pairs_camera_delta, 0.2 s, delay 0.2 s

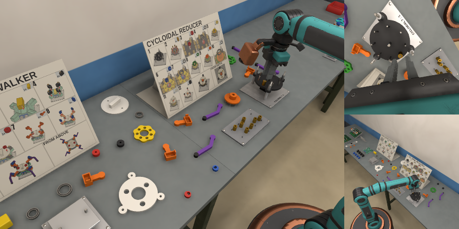R 389 -165 1118, -9 72 69, 25 69 -68, 22. Base. Camera 741, 7 -72 -69

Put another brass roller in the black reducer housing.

position x=-21 y=+56 z=-58 rotation rx=-0.1 ry=+1.3 rz=+0.8 | base forward=+0 left=+0 turn_left=+0.0
